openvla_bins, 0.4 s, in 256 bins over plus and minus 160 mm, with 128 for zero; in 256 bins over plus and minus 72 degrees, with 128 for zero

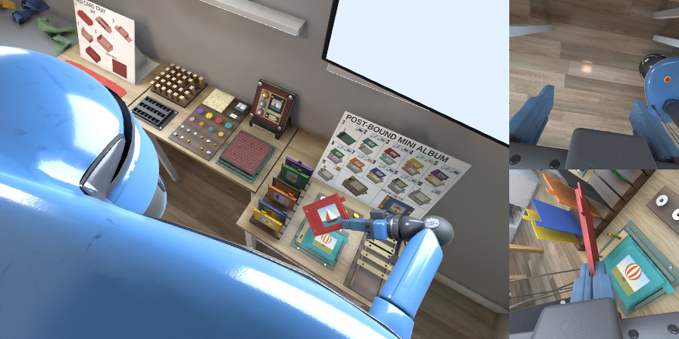R 287 168 769, -70 7 71, 70 -11 71, 5. L -467 -93 887, 0 47 88, 84 47 -25, 94. Base. Camera 938, 0 -47 -88

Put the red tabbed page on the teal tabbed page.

129 151 130 122 116 155 0 128 128 128 128 128 128 255 128 128 128
